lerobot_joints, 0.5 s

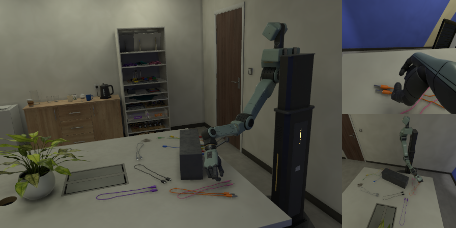R joints -102 42 55 34 -71 -23, -206 666 851, -28 -22 -93, -62 79 0, 14, tips 23 33 128, 23 80 130, 8 52 89, -13 48 80. Torso joints 618. Base. Camera -1240 1452 1574, 87 -42 -26, -45 -89 -5
{"j1.pos": -101.7, "j2.pos": 42.1, "j3.pos": 54.5, "j4.pos": 33.7, "j5.pos": -71.2, "j6.pos": -23.2, "grip.pos": 12, "thumb_x.pos": 22.6, "thumb_y.pos": 33.1, "thumb_z.pos": 128.2, "index_x.pos": 23.4, "index_y.pos": 80.2, "index_z.pos": 130.2, "middle_x.pos": 8.1, "middle_y.pos": 52.5, "middle_z.pos": 89.3, "ring_x.pos": -13.2, "ring_y.pos": 48.4, "ring_z.pos": 79.8, "t1.pos": 617.5, "forward.pos": 0.0, "left.pos": 0.0, "turn_left.pos": 0.0}

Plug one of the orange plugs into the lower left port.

{"j1.pos": -101.7, "j2.pos": 42.1, "j3.pos": 56.0, "j4.pos": 33.4, "j5.pos": -72.4, "j6.pos": -22.3, "grip.pos": 12, "thumb_x.pos": 21.9, "thumb_y.pos": 32.9, "thumb_z.pos": 128.3, "index_x.pos": 23.1, "index_y.pos": 79.5, "index_z.pos": 130.0, "middle_x.pos": 8.1, "middle_y.pos": 52.6, "middle_z.pos": 88.7, "ring_x.pos": -13.2, "ring_y.pos": 47.9, "ring_z.pos": 79.9, "t1.pos": 563.2, "forward.pos": 0.0, "left.pos": 0.0, "turn_left.pos": 0.0}
